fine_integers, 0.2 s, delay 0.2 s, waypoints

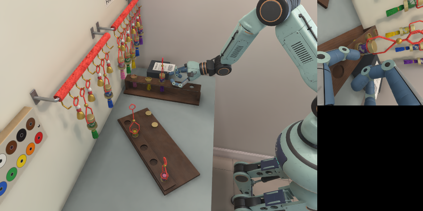R 568 -221 903, 94 7 -33, 26 -78 57, 36, tips 0 -29 135, -18 -11 95, -24 14 147. Base. Camera 419 679 1564, 16 -70 -69, -97 -23 0
56777,-22078,90348,21752,8180,15830,3575,0,-2886,13491,-1774,-1068,9550,-2445,1378,14670,0,0,0

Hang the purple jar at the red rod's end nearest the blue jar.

60878,-20740,89120,21762,8169,15835,3619,0,-2976,13463,-1778,-1073,9525,-2441,1446,14769,-3,48,-1
